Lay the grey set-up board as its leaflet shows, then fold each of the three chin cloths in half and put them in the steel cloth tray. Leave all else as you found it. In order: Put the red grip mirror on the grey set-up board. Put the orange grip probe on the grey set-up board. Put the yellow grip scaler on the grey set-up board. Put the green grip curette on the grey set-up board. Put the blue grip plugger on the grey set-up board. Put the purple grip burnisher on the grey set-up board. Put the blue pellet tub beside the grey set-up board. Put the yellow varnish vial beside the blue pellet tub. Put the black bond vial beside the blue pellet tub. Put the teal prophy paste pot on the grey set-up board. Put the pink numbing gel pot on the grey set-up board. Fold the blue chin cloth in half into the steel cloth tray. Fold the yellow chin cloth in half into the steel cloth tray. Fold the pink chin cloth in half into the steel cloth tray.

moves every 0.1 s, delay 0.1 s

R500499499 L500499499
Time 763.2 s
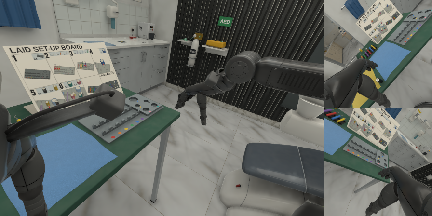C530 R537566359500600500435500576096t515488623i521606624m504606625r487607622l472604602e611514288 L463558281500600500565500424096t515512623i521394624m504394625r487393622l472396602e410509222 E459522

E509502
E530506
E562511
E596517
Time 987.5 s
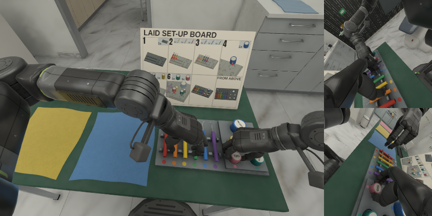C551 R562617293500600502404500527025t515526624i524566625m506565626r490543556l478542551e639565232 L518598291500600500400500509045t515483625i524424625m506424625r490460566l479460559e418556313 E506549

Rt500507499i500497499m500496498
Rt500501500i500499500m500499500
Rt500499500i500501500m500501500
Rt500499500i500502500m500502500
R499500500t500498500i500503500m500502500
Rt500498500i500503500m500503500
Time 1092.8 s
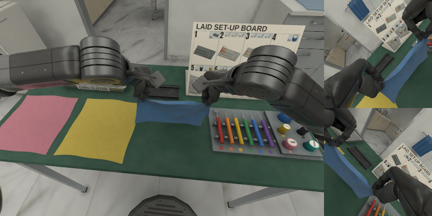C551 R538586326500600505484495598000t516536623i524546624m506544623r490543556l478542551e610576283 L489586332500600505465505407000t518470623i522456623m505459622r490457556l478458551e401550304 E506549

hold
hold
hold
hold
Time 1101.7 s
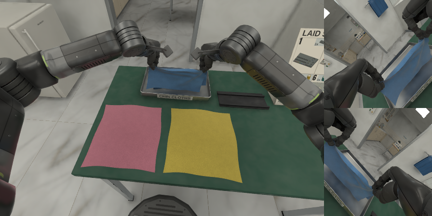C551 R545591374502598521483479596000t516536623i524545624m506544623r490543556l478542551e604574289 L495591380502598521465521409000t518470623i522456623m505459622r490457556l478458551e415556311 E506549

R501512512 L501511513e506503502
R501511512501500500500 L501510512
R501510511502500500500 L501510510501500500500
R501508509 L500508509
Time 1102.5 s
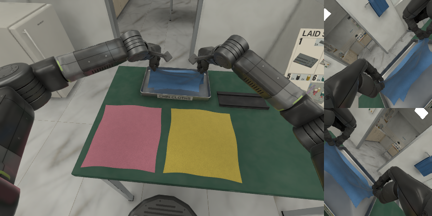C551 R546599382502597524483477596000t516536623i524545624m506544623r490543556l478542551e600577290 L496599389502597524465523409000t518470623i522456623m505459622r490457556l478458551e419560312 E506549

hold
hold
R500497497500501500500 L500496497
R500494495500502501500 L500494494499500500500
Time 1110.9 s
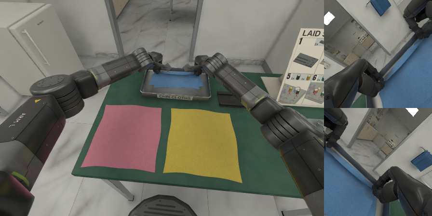C551 R548621404503595531494470595000t516536623i524546624m506544623r490543556l478542551e584582296 L498620410503595531465530411000t518468623i522455624m505465618r490457556l478458551e436570315 E506549

Rt503532486 Lt501471488
Rt502524490i496492496m499494495r500499502l500499501 Lt500477492i498507496m500496501r500501502l500501501
Rt500509497i500507501m500507500r500499503l501498505 Lt498489498i501492502m501483506r500501504l501502505
Rt499497500i500513501m500516501r500498508l500499505 Lt496499501i501486502m501478506r500502508l500501505
Rt499495501i500511500r500498507l501499507 Lt496503501i500486501m501480505r500501505l501502507
Rt498492502i500510500m501515503 Lt497507502i499490500m501482503l501501504
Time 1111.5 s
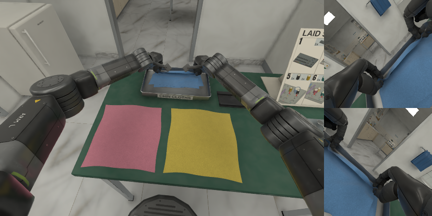C551 R548621404503595531494470595002t516537623i524555625m506553623r490541562l478540556e584582296 L497620410503595531465530411002t516464623i524445626m506449623r490459562l478460556e436570315 E506549

Rt499496501i500505500m501512503r500500502l501499503 Lt499503501i500496500m501486503r500500502l501501503
Rt500499500i500501500m501510502r500500501 Lm501488502
Rm500507502r500500501 Lm500492502r500500502
hold
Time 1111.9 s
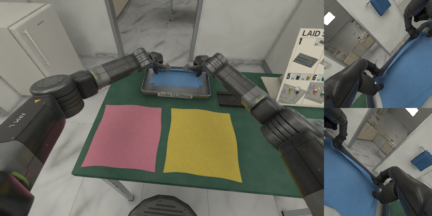C551 R549621405503595531494469595016t515532624i524562625m507564625r490540566l479539560e584582296 L497620410503595531465530411017t514468625i524438626m507435625r490459565l479461559e436570315 E506549

Rt500504499m500501500 Lm500497502r500501501
Rt500509498i499497499m500496499r500500498l500501498 Lm500498502
Rt501513496i499495498m500493497r500500497l501500497 Lm500499502
Rt501512496i499495498r500500497l501500497 Lm500500501
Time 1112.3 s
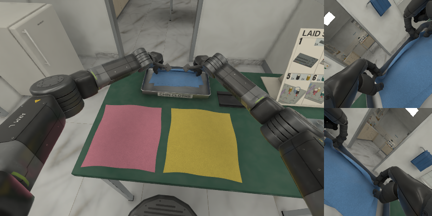C551 R548621405503595531494469595008t515538623i523559625m506563625r490540565l479539558e584582296 L498620410503595531465530411017t515468625i524438626m506434626r490460566l479461560e436570315 E506549

Rt499492502i501503501m500500501r500500502l500500502
Rt499488504r500500502l500500502 Lm500501500
Rt499488503i501504502m500502502r500500502
Rt500496501r500500501l500500501 Lm500501500
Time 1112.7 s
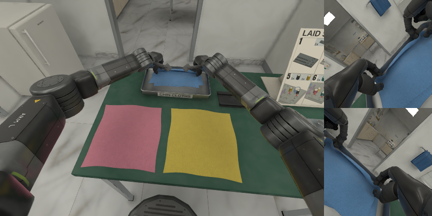C551 R548621404503595531494470595012t515534624i524561625m506561625r490540565l479539559e584582296 L498620410503595531465530411016t515468625i524438626m506436626r490460566l479461560e436570315 E506549

R500497499 L500498499m501501500
R500496499e501495502 L500496498
R500492499 L500492498m500501500
R500488498 L500487499m499501499
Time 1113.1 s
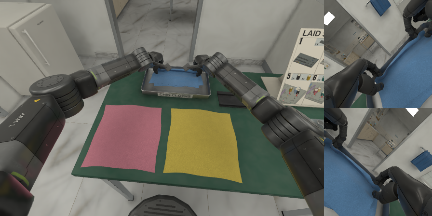C552 R549620404503595531494470595015t515532624i524562626m506561625r490540566l478539560e585582296 L498620410503595531465530411016t515468625i524438626m507437626r490460566l479461560e435570315 E506549

R500485498 L500485499
R500485498 L500484498
R500486497499499500500 L500486495
R499488494498498499500 L499488493498501501500
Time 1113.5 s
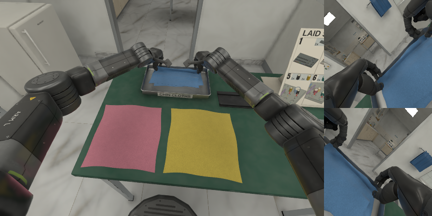C551 R548615404503595531494470595015t515532624i524562626m506561625r490540566l478539560e586580296 L497614410503595531465530411015t514468625i524438626m506438625r490460566l479461560e434567315 E506549

R499490491497496499500 L499490491496502501500
R499491489496495499500 L499491489495502501500
R499492488495495500500 L499492487495503501500e494491501
R499493487494494500500 L499493486495503501500e494490501
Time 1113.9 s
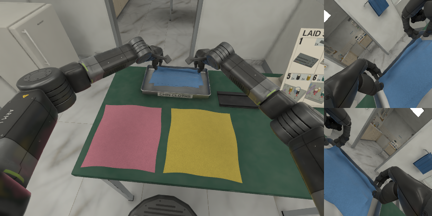C551 R548611401502596526488474596015t515532624i524562626m506561625r490540566l478539560e589578296 L497611406502597525463525411015t514468625i524438626m506438625r490460566l479461560e432565315 E506549

R499494486494494499500 L498494486495502501500
R499493486494494499500 L499493486495503501500
R499494487495495499500 L499494487495503501500
R499494489496495499500 L499494489495502501500
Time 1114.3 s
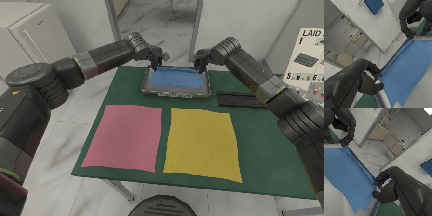C551 R548609395501598518480483596015t515532624i524562626m506561625r490540566l478539560e592575295 L497609400502598519459518411015t514468625i524438626m506438625r490460566l479461560e428561315 E506549

R498495492497496500500 L499496492
R500496495497498500500 L500496494498501500500
R500498496 L500498496
hold
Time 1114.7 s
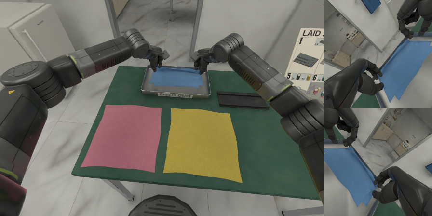C551 R547607392501599514475487596015t515532624i524562626m506561625r490540566l478539560e593574295 L496607397502599514457514411015t514468625i524438626m506438625r490460566l479461560e427560315 E506549

hold
hold
R501500499t500504500i500495500m500497500 L499499497499501501500t501495500i500504500m500503500
R502501498499501499500t500506500i500494500m500495500 L498500496499501502500t501494500i500506500m500505500
R504502496497503497500m500495500 L498502493499502503500m500505500
